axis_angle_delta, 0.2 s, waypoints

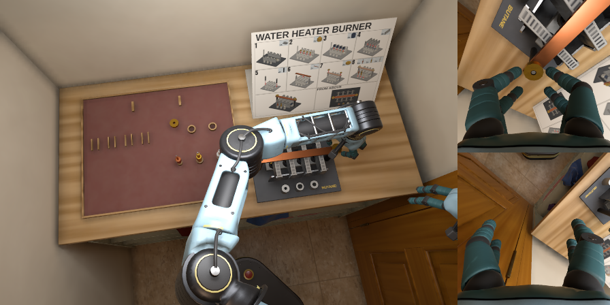R 547 -78 241, 0 0 -100, 0 100 0, 112, tips 19 -66 131, 19 66 131, -19 66 131, -19 -66 131. L 587 206 126, 11 -1 -99, 0 100 -1, 35, tips 19 26 131, 19 -26 131, -19 -26 131, -19 26 131. Base. Camera 121 231 1077, 22 20 -95, 67 -74 0

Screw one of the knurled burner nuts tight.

right position: 0.0 0.0 0.0
left position: 0.0 0.0 0.0; gripper: 1.1; thumb: 0.0 -1.2 0.0; index: 0.0 1.1 0.0; middle: 0.0 1.1 0.0; ring: 0.0 -1.2 0.0
base: 0.0 0.0 0.0
